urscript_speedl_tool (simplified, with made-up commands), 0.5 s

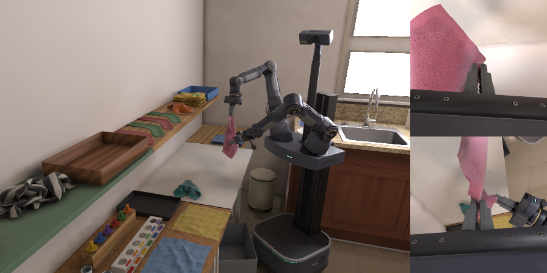R 183 528 1973, -12 96 -24, 88 0 -47, 4. L 182 684 1841, -62 57 54, -66 0 -75, 3. Base. Camera 1670, 0 33 94, 100 -1 0

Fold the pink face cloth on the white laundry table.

right: speedl(in_tool([0.011, -0.031, 0.029, -0.08, -0.17, -0.23]), a=5)
right: rq_move(255)
left: speedl(in_tool([-0.019, 0.022, -0.078, 0.26, 0.51, 0.26]), a=5)
left: rq_move(255)
set_base([0.000, 0.000, 0.000])
